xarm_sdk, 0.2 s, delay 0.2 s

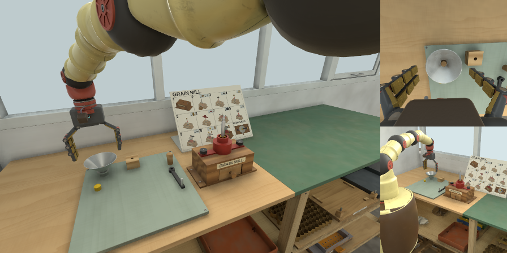R 876 26 93, -1 -1 -100, -36 -93 1, 132. Base. Camera 231 163 428, 68 -63 -38, -69 -73 -2
arm.set_servo_cartesian([876.1, 26.2, 93.2, 179.4, 0.5, -20.8])
arm.set_gripper_position(850)
base.move(0.0, 0.0, 0.0)

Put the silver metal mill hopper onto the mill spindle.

arm.set_servo_cartesian([875.1, 24.8, 93.1, 179.4, 0.6, -20.9])
